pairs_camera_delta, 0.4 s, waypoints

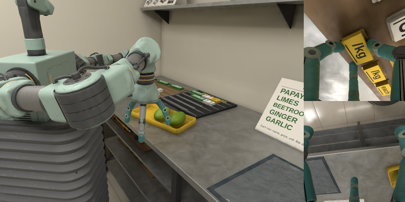R -21 82 723, 0 93 36, 12 -36 93, 142, tips 0 -82 147, 71 41 147, -71 41 147. L -177 -113 1669, 0 93 36, 80 -22 56, 45, tips 0 32 146, 22 -14 145, -27 -18 146. Base. Camera 523, 0 -93 -36

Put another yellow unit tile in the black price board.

R: position x=+0 y=+0 z=+0 | L: position x=+33 y=-42 z=-39 rotation rx=-0.2 ry=-9.6 rz=-4.1 grip=-15 thumb thumb_x=+0 thumb_y=-8 thumb_z=-2 index index_x=-1 index_y=+3 index_z=-1 middle middle_x=+8 middle_y=+9 middle_z=-4 | base forward=+0 left=+0 turn_left=+0.0
